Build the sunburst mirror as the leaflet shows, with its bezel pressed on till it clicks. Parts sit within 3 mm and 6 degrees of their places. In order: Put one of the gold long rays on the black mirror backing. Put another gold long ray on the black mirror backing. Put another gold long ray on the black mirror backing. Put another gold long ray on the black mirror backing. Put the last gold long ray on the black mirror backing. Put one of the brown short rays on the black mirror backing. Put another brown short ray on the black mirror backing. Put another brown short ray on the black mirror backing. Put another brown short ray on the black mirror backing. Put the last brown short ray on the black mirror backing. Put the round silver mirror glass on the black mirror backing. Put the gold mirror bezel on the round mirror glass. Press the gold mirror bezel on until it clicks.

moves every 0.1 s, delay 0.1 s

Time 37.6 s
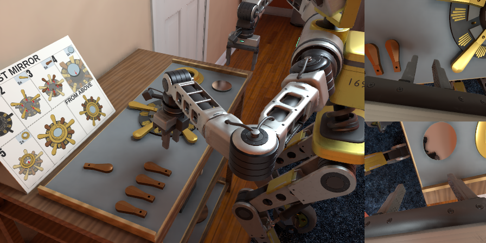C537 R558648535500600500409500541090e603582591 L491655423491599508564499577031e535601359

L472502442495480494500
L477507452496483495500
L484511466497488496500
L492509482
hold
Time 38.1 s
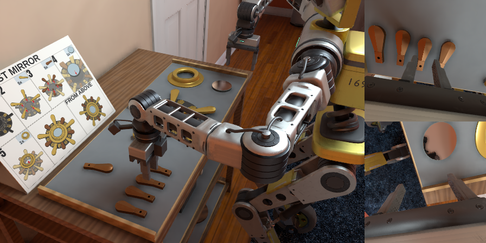C537 R558648535500600500409500541090e603582591 L480658398500600500538500592031e539600356

hold
hold
L500507500
L500513500
L500515500
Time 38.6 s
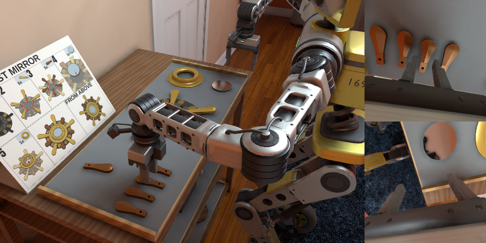C537 R558648535500600500409500541090e603582591 L480660398500600500538500592031e539600356

L500512500
L500508500
L500504500500499500469
hold
L500500500500500500500
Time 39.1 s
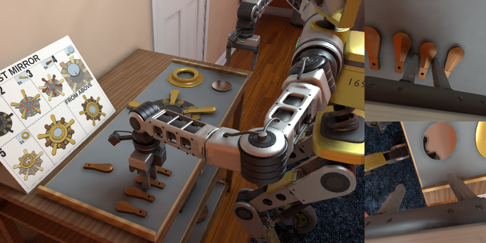C537 R558648535500600500409500541090e603582591 L480665398500600500538500593023e539601357

hold
L500498500
L500490500
L500481503
L498477514500497500500
L496479529500493500500e484500511
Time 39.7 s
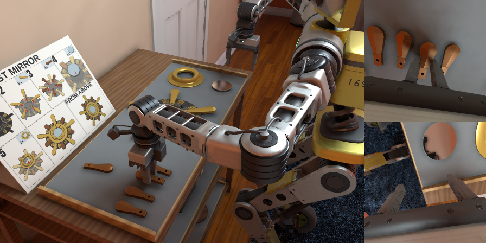C537 R558648535500600500409500541090e603582591 L480659399500600500537500593023e539600357

L493487547500488500500e473505522
L491495560500485500500e465512533
L490500565500484500500e463513540
L490500566500484500500e465512545
L490500566500484500500e468509549
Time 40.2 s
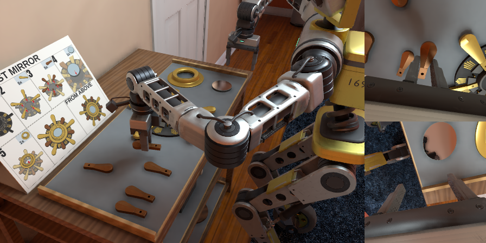C537 R558648535500600500409500541090e602582591 L475655427500600500514500599023e524604370

L491500567501484500500e472508552
L491500566501483501500
L491501564500484501500
L492505552500487501500
L495509537500491500500
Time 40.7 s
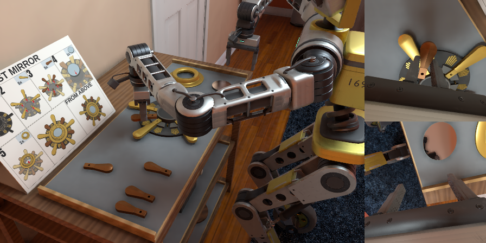C537 R558648535500600500409500541090e602582591 L470655462500600500484500599023e509608399

L497507519501495500500
hold
hold
hold
hold
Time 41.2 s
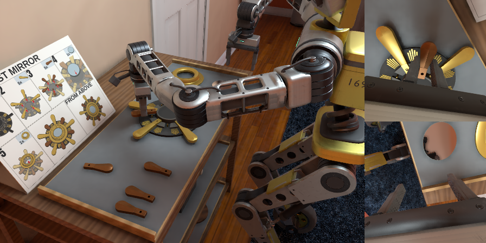C537 R558648535500600500409500541090e603582591 L469657469500600500478500598023e507609408

L500504500
L500509500
L500510500
L500509500
L500507500
L500506500500500500510
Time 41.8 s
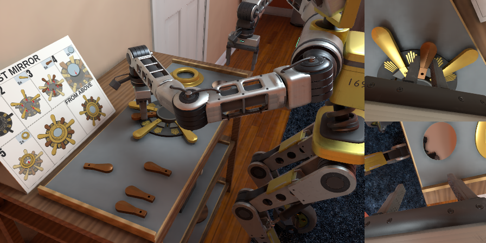C537 R558648535500600500409500541090e603582591 L469661469500600500478500598023e507611408

L500503500500500500508
hold
hold
hold
hold
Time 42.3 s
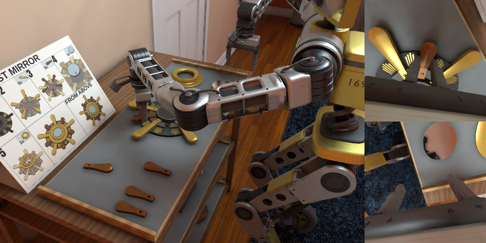C537 R558648535500600500409500541090e603582591 L469663469500600500478500598023e507611408

L500498500
L500490500
L499482498
L495481489500502500500
L489486476499504500500
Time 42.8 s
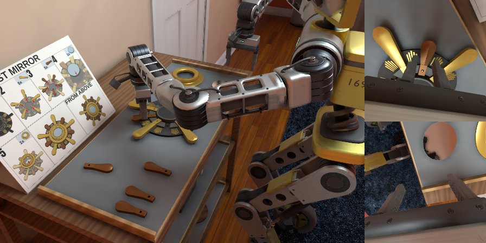C537 R558648535500600500409500541090e603582591 L468659469500600500478500598031e507610408

L482492462500506500500
L477497452500508500500
L474500447500509500500
L474501447500510500500
L474500447500510500500
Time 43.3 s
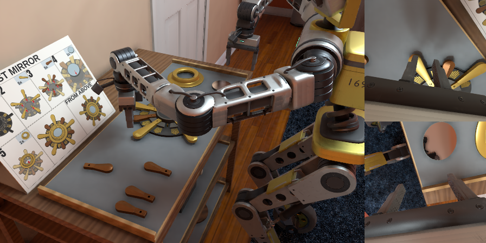C537 R558648535500600500409500541090e603582591 L459655448500600500490500599031e509607397

L475500447500509500500
L475500447500509501500
L475501448499509501500
L479506458499508500500
L485511470500506500500
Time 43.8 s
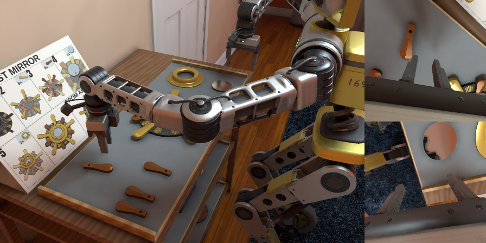C537 R558648535500600500409500541090e603582591 L446655419500600500507500600031e511604390

L493509484
L498504495
hold
hold
hold
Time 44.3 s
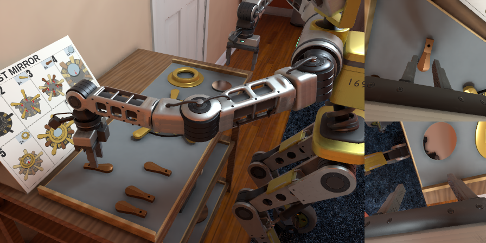C537 R558648535500600500409500541090e603582591 L442658411500600500513500599031e511605391

L500507501
L500513501500499500500
L500515501
L500512500
L500507500
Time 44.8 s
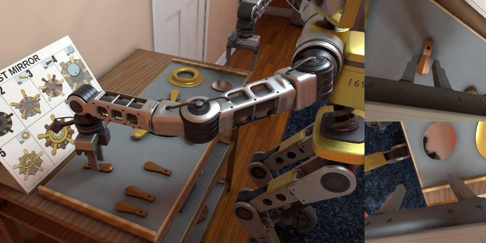C537 R558648535500600500409500541090e603582591 L442663411500600500512500599031e511606391

L500504500500500500469
hold
hold
hold
L500499500
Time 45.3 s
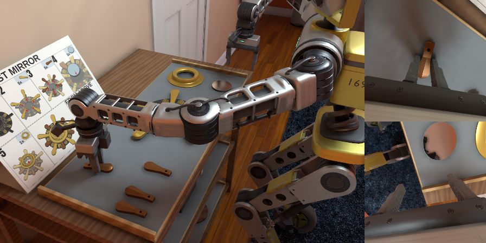C537 R558648535500600500409500541090e603582591 L442665411500600500512500599023e511607391

L500490500
L502481501
L511476508500501500500
L523479518500502500500
L538487528500504500500
